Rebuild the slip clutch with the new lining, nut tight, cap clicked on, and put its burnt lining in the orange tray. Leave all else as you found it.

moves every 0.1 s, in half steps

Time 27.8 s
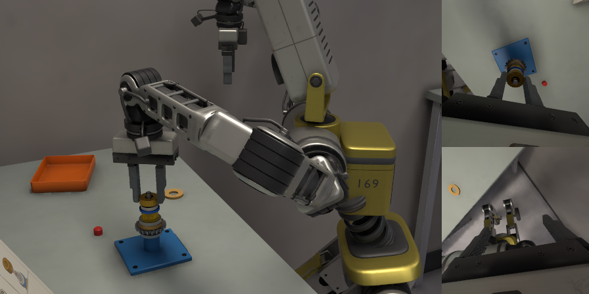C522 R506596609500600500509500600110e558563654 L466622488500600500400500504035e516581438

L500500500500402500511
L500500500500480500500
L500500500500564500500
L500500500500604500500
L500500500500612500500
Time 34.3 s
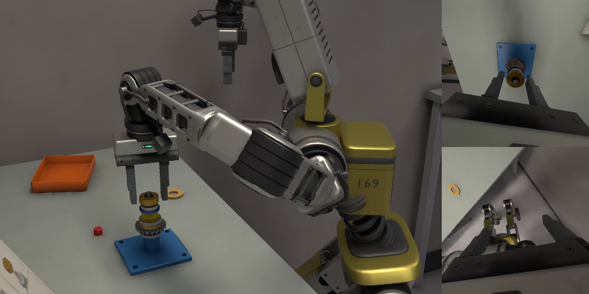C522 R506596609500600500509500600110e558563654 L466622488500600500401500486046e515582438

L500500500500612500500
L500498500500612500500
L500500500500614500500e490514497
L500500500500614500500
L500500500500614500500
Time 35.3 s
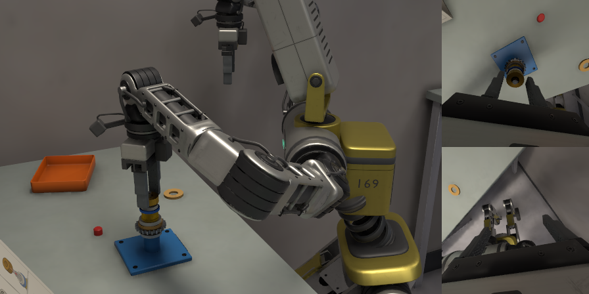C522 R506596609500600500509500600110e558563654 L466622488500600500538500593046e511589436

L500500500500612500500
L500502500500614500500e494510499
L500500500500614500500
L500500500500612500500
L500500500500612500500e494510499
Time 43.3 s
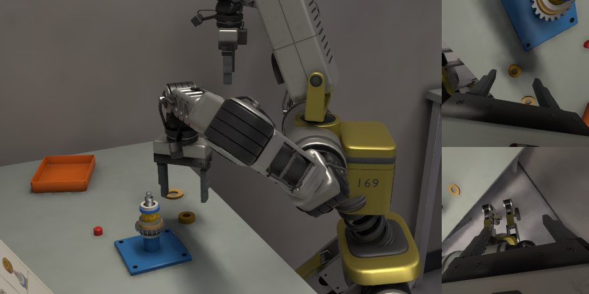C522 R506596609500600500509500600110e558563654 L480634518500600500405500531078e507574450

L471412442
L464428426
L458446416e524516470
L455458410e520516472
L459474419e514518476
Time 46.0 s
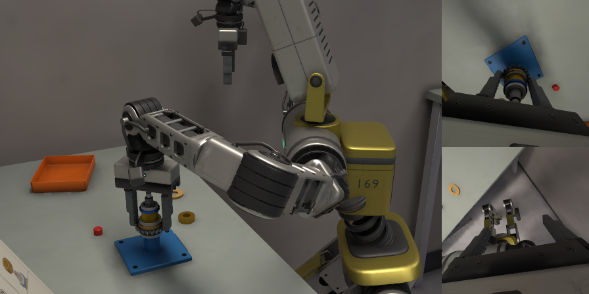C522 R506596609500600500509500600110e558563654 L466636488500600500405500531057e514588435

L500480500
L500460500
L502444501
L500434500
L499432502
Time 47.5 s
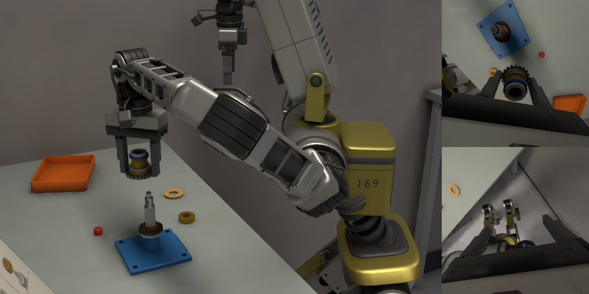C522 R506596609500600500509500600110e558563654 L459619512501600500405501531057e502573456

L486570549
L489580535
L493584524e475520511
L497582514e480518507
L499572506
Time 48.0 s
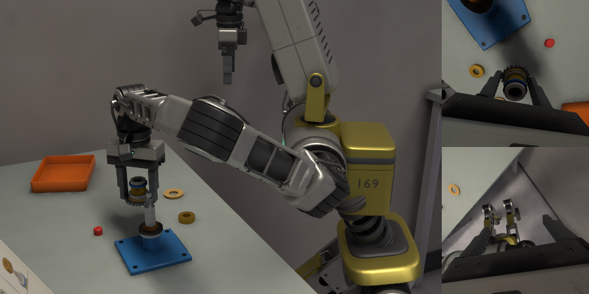C522 R506596609500600500509500600110e558563654 L456640522500600500405500531057e494578461

L501558503
L500538500
L500522500
L500508500
hold
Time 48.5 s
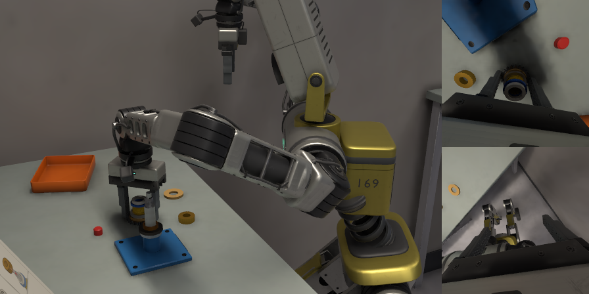C522 R506596609500600500509500600110e558563654 L456650522500600500405500531057e492581461

hold
L500502500500500500514
hold
hold
hold
L500490500
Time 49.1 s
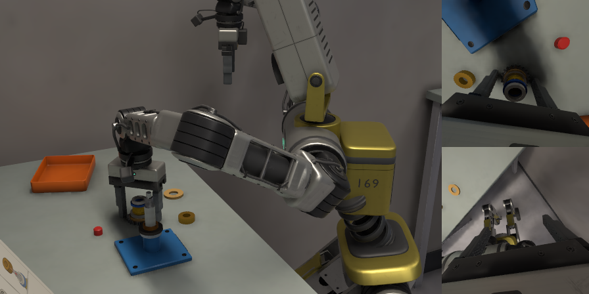C522 R506596609500600500509500600110e558563654 L456650522500600500405500531071e492581461

L500472500
L500444500500500500478
L501414498e521470503
L504398489e529466498
L510394471e535470488
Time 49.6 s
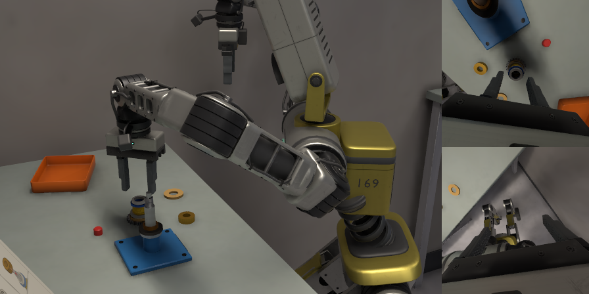C522 R506596609500600500509500600110e558563654 L457630520500600500405500531049e496575461

L515408446
L521426422
L526446406
L528462399
L525480404e548524440
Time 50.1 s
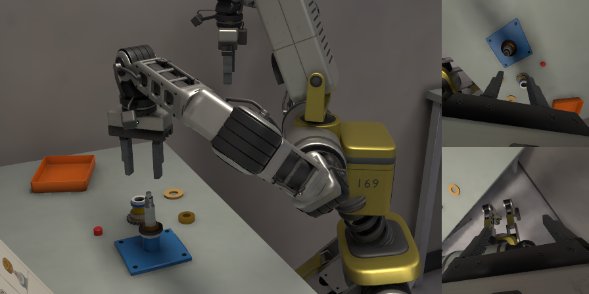C522 R506596609500600500509500600110e558563654 L463614498500600501405500531049e509576447

L522498421
L515524446
L506556473
L502578492
L500584500
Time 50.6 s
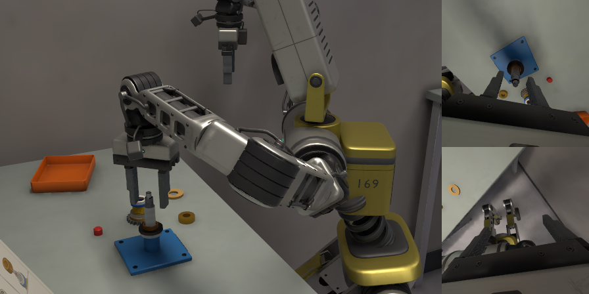C522 R506596609500600500509500600110e558563654 L466626488500600500405500531049e514584437

L499572502e498522487
L500550500e500512493
L500526500
L500510500
hold
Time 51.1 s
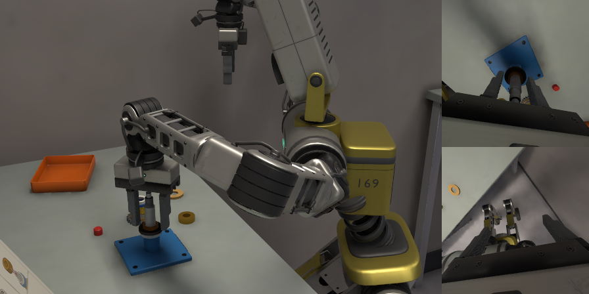C522 R506596609500600500509500600110e558563654 L466635488500600500405500531049e514588435

hold
L500500500500500500460
L500500500500500500460
L500500500500500500460
L500500500500500500490
L500500500500500500490
L500500500500500500490
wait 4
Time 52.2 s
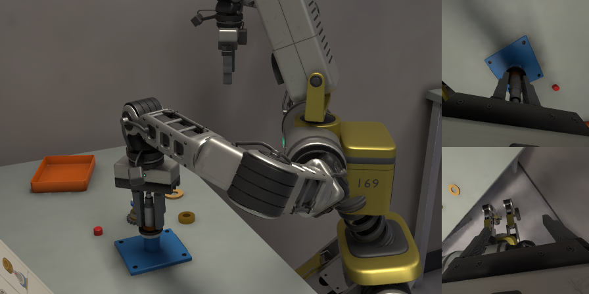C522 R506596609500600500509500600110e558563654 L466635488500600500405500531027e514588435

L500484500
L500468500
L500450500
L500440500
L500434500
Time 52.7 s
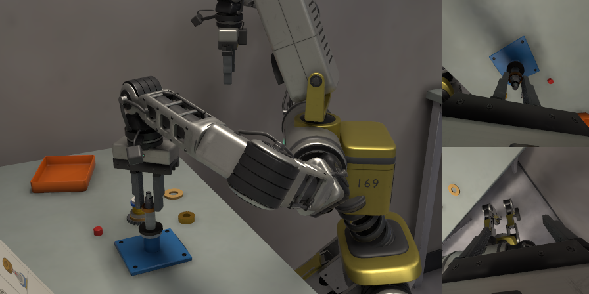C522 R506596609500600500509500600110e558563654 L466624488500600500405500531027e514585436

L501436503
L501446510e502470520
L503460523
L506486550
L508512574
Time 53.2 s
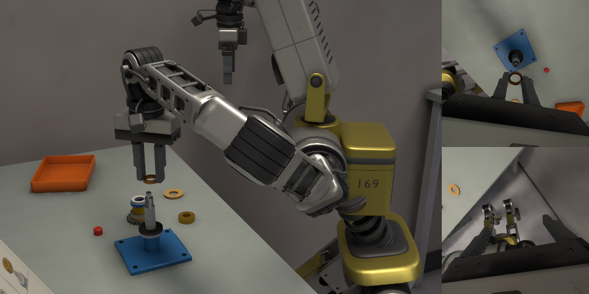C522 R506596609500600500509500600110e558563654 L467614496500600500405500531027e513578442

L510532591
L512540597e468474548
L513544597e466474555
L513546597e465478561
L511546598
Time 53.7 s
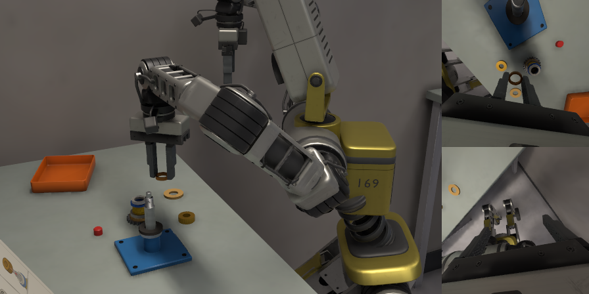C522 R506596609500600500509500600110e558563654 L470625521500600499405501531027e504571456

L511544598
L513544597
L513546595
L510544584e473496575
L507538568
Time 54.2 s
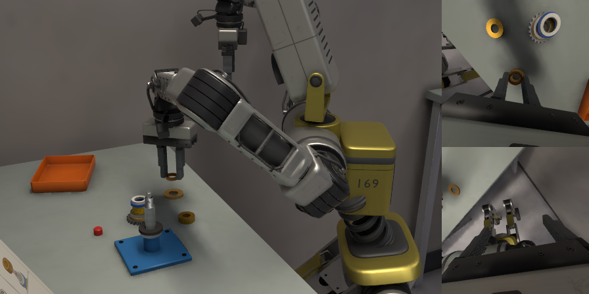C522 R506596609500600500509500600110e558563654 L472637546501600499405501531027e494569476

L505530544
L500520523
L500510509
L501504503
hold
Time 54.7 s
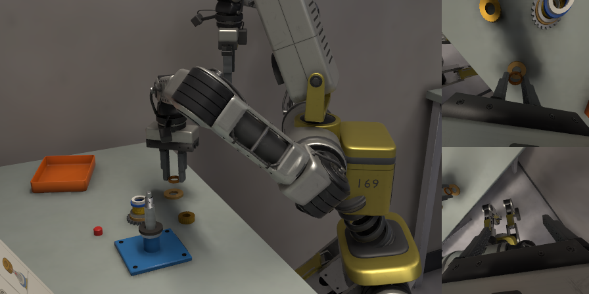C522 R506596609500600500509500600110e558563654 L473641550500600500405500531027e492570483

hold
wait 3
L497510498
L493520496
L495530497
L498532499
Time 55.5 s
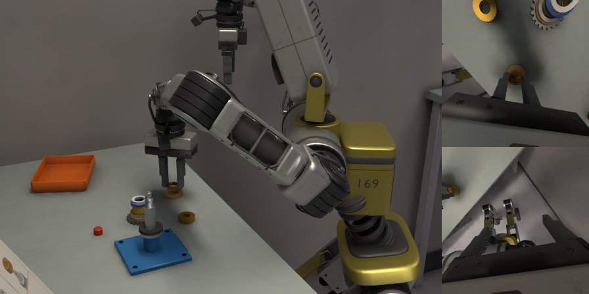C522 R506596609500600500509500600110e558563654 L472646550500600500405500531027e491572482

L500526500
L500516500
hold
hold
L500502500500500500512
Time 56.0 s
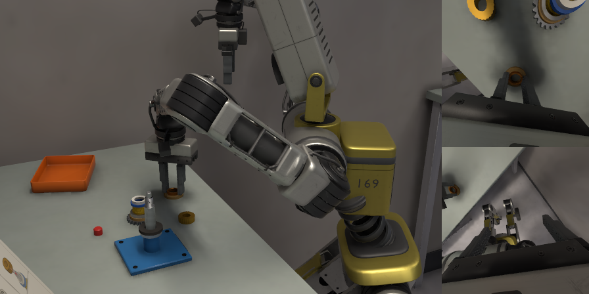C522 R506596609500600500509500600110e558563654 L472648550500600500405500531027e489573483

hold
hold
hold
L500496500500502500526
L502482501509504496500
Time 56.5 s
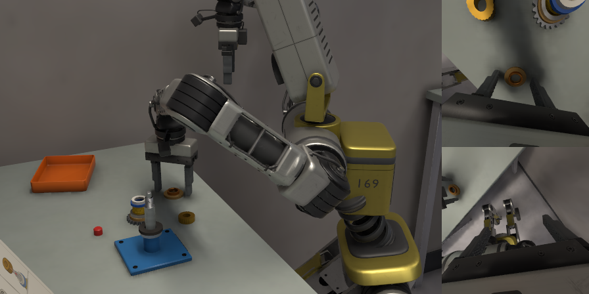C522 R506596609500600500509500600110e558563654 L472648550501600501405500532065e489573483

L501466498518508489500
L500450477521510487500
L496440451521510487500e518514416
L493442427521510487500e529522401
L492446413521510487500e533532399
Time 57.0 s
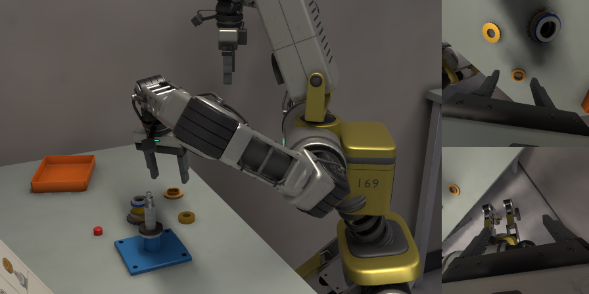C522 R506596609500600500509500600110e558563654 L471634538513597520409504541065e493577464

L491450407523510488500e537540404
L492450405523510488500e539540416
L490452404521510487500e539540428
L490452404521508487500e536538440
L490452404522508490500e533534450
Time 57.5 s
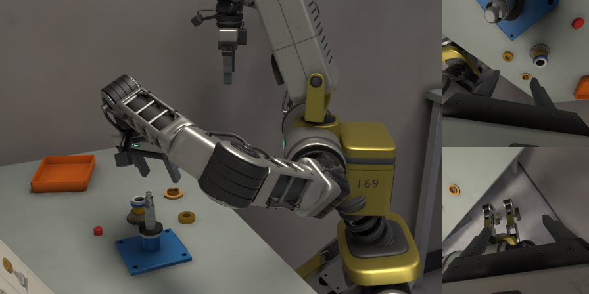C522 R506596609500600500509500600110e558563654 L469621513525589539413503549065e503588442

L490452404522508490500e530530460
L490456409522510490500
L490468416522508490500
L491492435513504494500
L494520458504502498500
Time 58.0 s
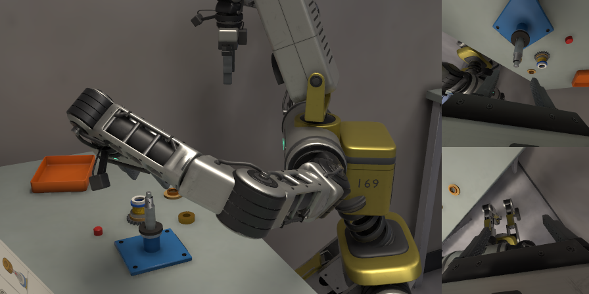C522 R506596609500600500509500600110e558563654 L467614491533578552416500554065e510595434

L498550480
L498576492
L498584499
L499576502e509520489
L500556500
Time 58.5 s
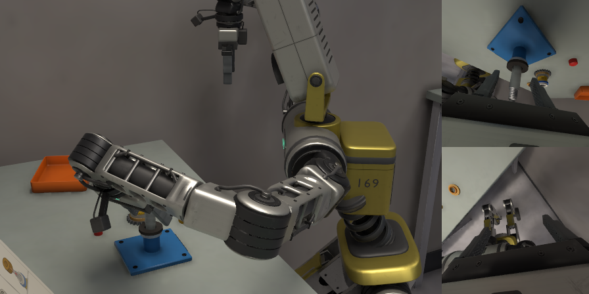C522 R506596609500600500509500600110e558563654 L467632490534579552416500555065e512602431

L500536500
L500518500
hold
hold
L500498500500500500460
L500498500500500500460
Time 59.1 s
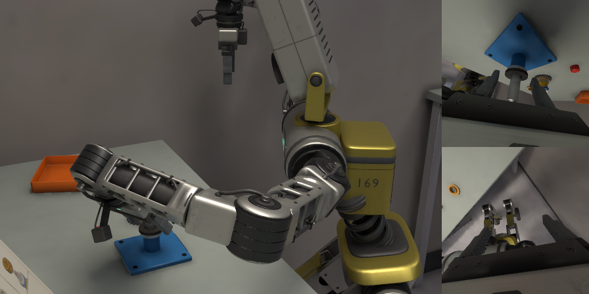C522 R506596609500600500509500600110e558563654 L467636490534579552416500555065e512604430

L500500500500500500460
L500500500500500500490
L500500500500500500490
L500500500500500500490
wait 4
L500484500
L500466500
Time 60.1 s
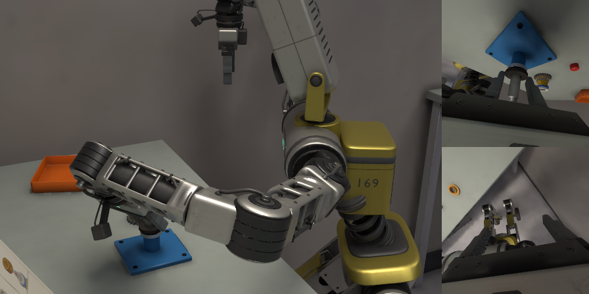C522 R506596609500600500509500600110e558563654 L467633490534579552416500555044e512603430

L500450500
L500440500
L499434502
L499434502500498500500
L494440506497490501500e498470512
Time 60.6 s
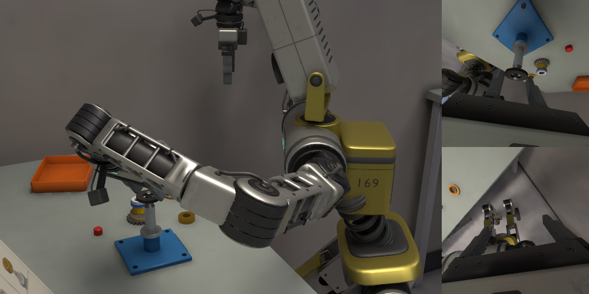C522 R506596609500600500509500600110e558563654 L467617490533579552416500554044e510598433

L488450514495480501500
L472472537492476502500
L455494562495476501500
L444512578495476501500
L438522584496474502500
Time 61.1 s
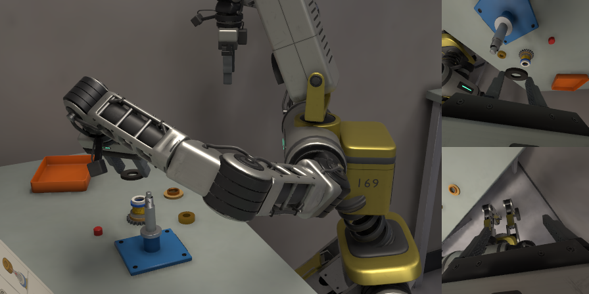C522 R506596609500600500509500600110e558563654 L456614504521583552406502534044e505591439

L436528588498472503500e463478545
L436528588498472503500
L436528588498474503500
L434530587499474502500
L434530587499474502500
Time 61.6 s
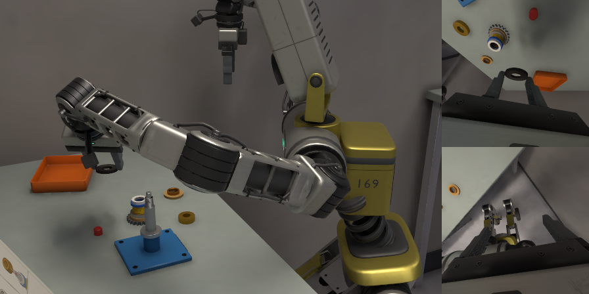C522 R506596609500600500509500600110e558563654 L439621527507584554401501510044e493587453

L437528586501472503500
L437528586501472503500e465492570
L436528588501474503500
L436528588502474504500
L434528587505474503500
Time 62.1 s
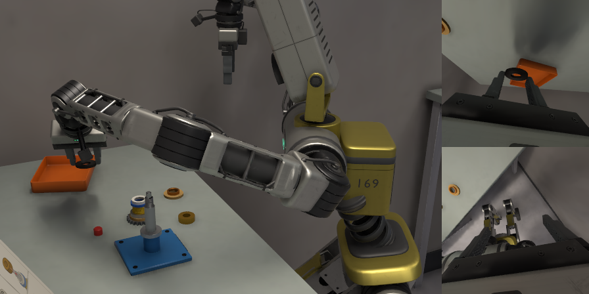C522 R506596609500600500509500600110e558563654 L423628548494584554401500489044e483587473

L434526587505474503500
L437526586505474503500
L443524576505474503500
L451520562505474503500
L464514544508474502500e498506545
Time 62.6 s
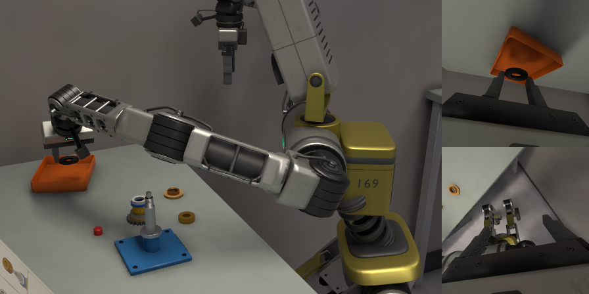C522 R506596609500600500509500600110e558563654 L407634570478581555407500464044e477593495

L475508527508476502500
L487502511506484501500
L498502503502494501500
hold
hold
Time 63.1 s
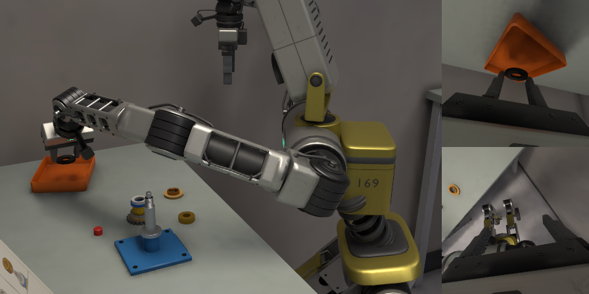C522 R506596609500600500509500600110e558563654 L405635573472579555411500455044e477592498

L498518496
L496536495
L497550498
L498552499
L500544500
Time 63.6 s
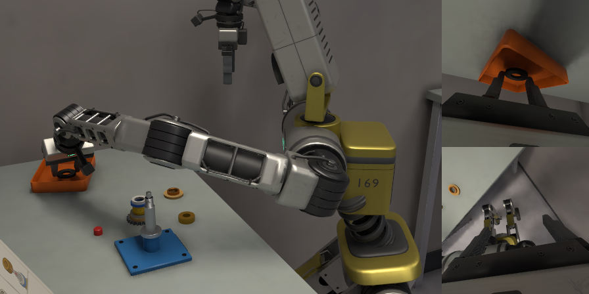C522 R506596609500600500509500600110e558563654 L404646572472579555411500455044e475597496

L498528499
L500512500
hold
hold
L500502500498500499512
hold
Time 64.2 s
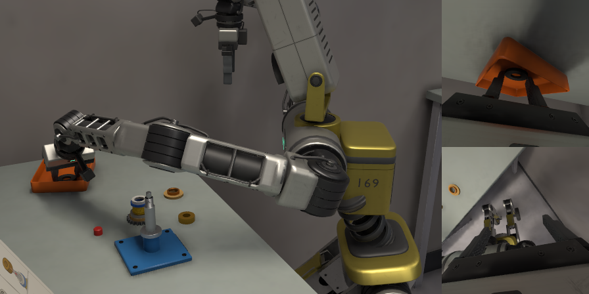C522 R506596609500600500509500600110e558563654 L404648572472579555411500455055e475598496

L500500500500500500500
hold
L500492500500500500512
L500476500
L503460499495504501500
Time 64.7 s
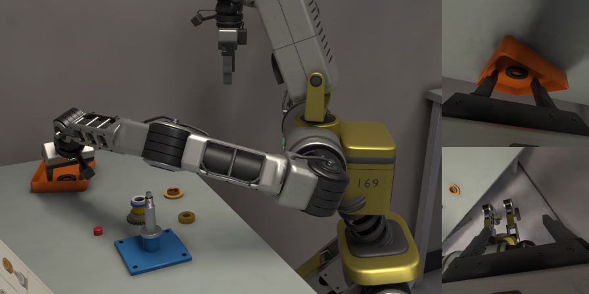C522 R506596609500600500509500600110e558563654 L404647572472579555411500455068e475597496

L509448496486512501500
L529452489478516501500e516458516
L559470481474518501500
L585490472474520501500
L598504466475520499500
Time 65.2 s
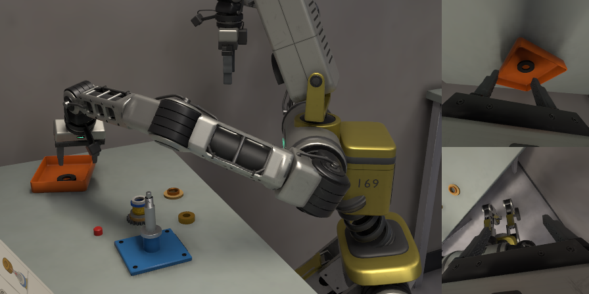C522 R506596609500600500509500600110e558563654 L416637568478588543405491469068e480586495

L606510464476520498500
L608512465476522498500e535448463
L608514465475522495500
L608514465475522495500
L608512465476522493500
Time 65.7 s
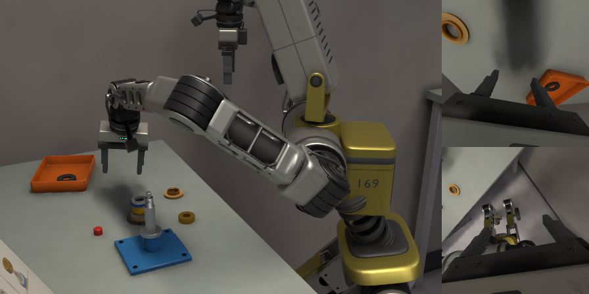C522 R506596609500600500509500600110e558563654 L444640559487596525401489490068e489573485

L608512465478522494500e532466481
L601512468479522493500e529470489
L589510473477524492500
L568506477478524490500
L547504483478522490500
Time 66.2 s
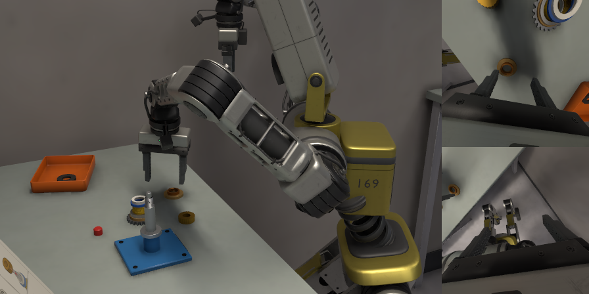C522 R506596609500600500509500600110e558563654 L469642551496600507401495513068e495567482

L525504489483518493500
L511502497
hold
hold
hold
hold
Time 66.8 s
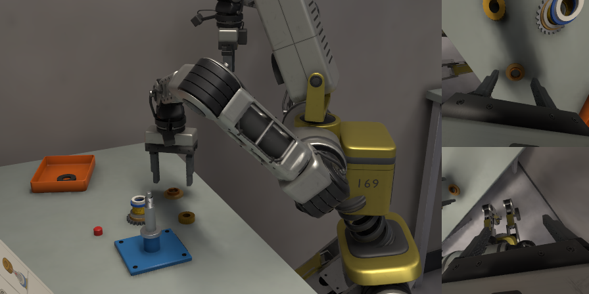C522 R506596609500600500509500600110e558563654 L472643550500600500402500521068e495567484

L500510500
L500522500
L500530500
L500530500
L500524500
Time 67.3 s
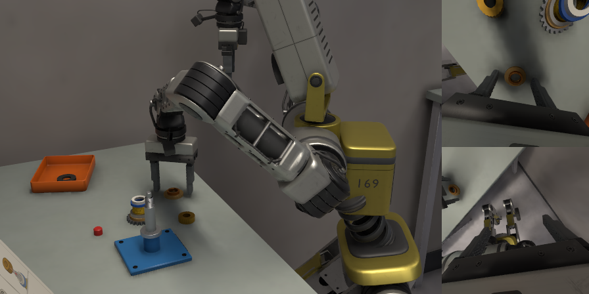C522 R506596609500600500509500600110e558563654 L472649550500600500402500521068e493568485

L500514500
L500506500
hold
hold
L500500500500500500460
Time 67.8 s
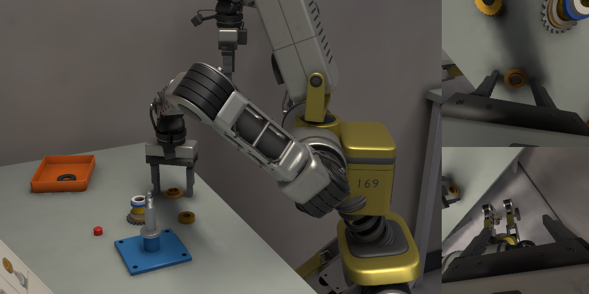C522 R506596609500600500509500600110e558563654 L472650550500600500402500521063e492569485

L500500500500500500460
L500500500500500500460
L500500500500500500490
L500500500500500500490
L500500500500500500490
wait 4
L500492500
L500482500e507492500
L499466495e513486494
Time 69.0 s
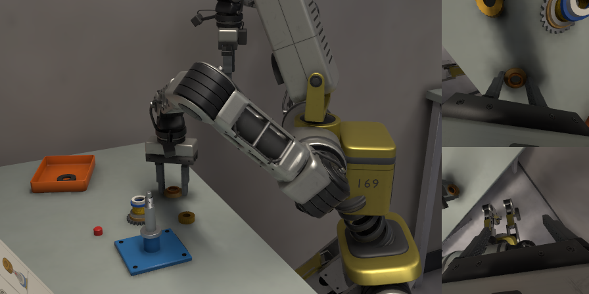C522 R506596609500600500509500600110e558563654 L472648550500600500402500521045e493568485

L498452487e516486484
L497442473e521488468
L495440456e525488457
L493444440e527492444
L493452432e528498440
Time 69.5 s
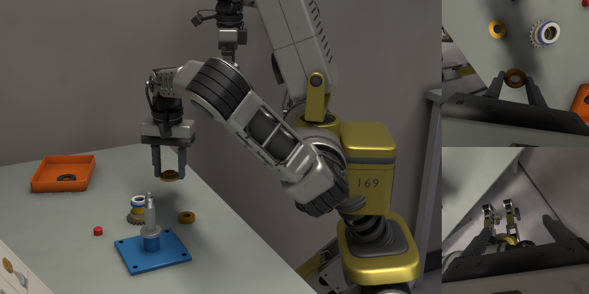C522 R506596609500600500509500600110e558563654 L471634541499600501402499521045e499565475

L493460424e527504437
L492464422e529508438
L490464421e529510441
L490466421498500499500e521522438
L490466421e514532439
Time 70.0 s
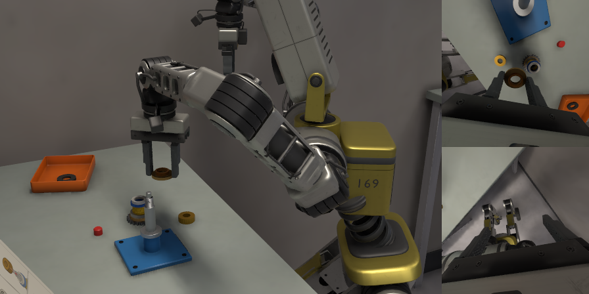C522 R506596609500600500509500600110e558563654 L469624520500600501402500521045e507568458

L490466421
L490464421
L492466422
L493470424
L492476429
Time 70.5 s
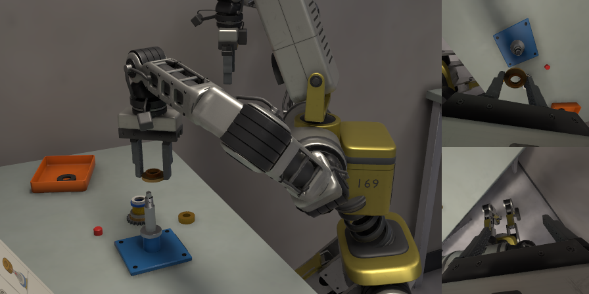C522 R506596609500600500509500600110e558563654 L467615499500600500402500521045e513575445

L493488443e518514476
L495498456e515510481
L497506473
L498510487
L499508497
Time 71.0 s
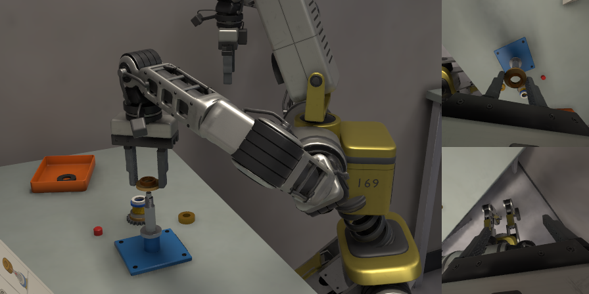C522 R506596609500600500509500600110e558563654 L466614488500600500402500521045e516578440

L500504500
hold
hold
hold
L500516500
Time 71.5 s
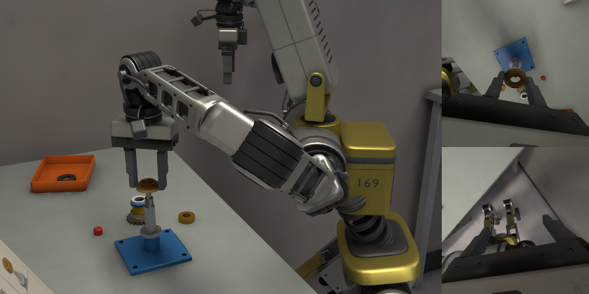C522 R506596609500600500509500600110e558563654 L466615488500600500402500521045e516579440

L500534500
L500542500
L500542500
L500544500
L500548500
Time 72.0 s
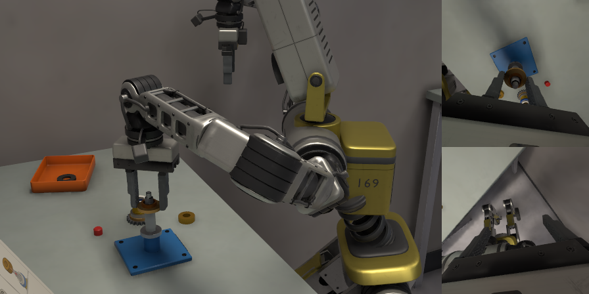C522 R506596609500600500509500600110e558563654 L466627488500600500402500521045e515583437

L500552500
L500552500
L500540500
L500526500e495518493
L500512500
